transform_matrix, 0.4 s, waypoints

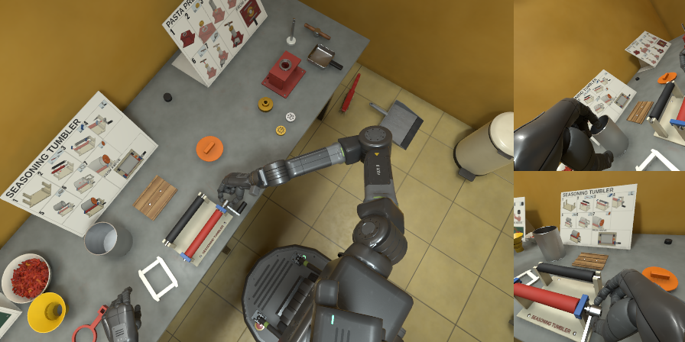R 437 -123 96, -2 66 -75, 100 2 0, 8, tips 10 30 124, 18 61 124, 6 45 63, -10 43 56, -22 42 51. L 451 255 241, 38 -26 -89, -74 50 -46, 25, tips 15 -19 124, 15 -75 125, 6 -44 74, -10 -40 66, -21 -39 60. Base. Camera 213 5 1225, 17 -23 -96, -82 -58 -1
right matrix: -0.015 1.000 -0.016 0.437 0.750 0.022 0.661 -0.123 0.661 -0.002 -0.750 0.096; gripper: 0.008; thumb: 0.010 0.030 0.124; index: 0.018 0.061 0.124; middle: 0.006 0.045 0.063; ring: -0.010 0.043 0.056; little: -0.022 0.042 0.051
left matrix: -0.561 -0.735 0.381 0.451 -0.828 0.497 -0.260 0.255 0.002 -0.462 -0.887 0.241; gripper: 0.025; thumb: 0.015 -0.019 0.124; index: 0.015 -0.075 0.125; middle: 0.006 -0.044 0.074; ring: -0.010 -0.040 0.066; little: -0.021 -0.039 0.060
base: 0.000 0.000 0.000

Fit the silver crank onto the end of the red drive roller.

right matrix: -0.016 1.000 -0.017 0.437 0.749 0.023 0.662 -0.122 0.663 -0.002 -0.749 0.095; gripper: 0.021; thumb: 0.018 0.020 0.124; index: 0.016 0.070 0.125; middle: 0.006 0.043 0.073; ring: -0.010 0.041 0.062; little: -0.021 0.040 0.057
left matrix: -0.561 -0.735 0.382 0.451 -0.828 0.497 -0.260 0.255 0.002 -0.462 -0.887 0.241; ring: -0.010 -0.040 0.067
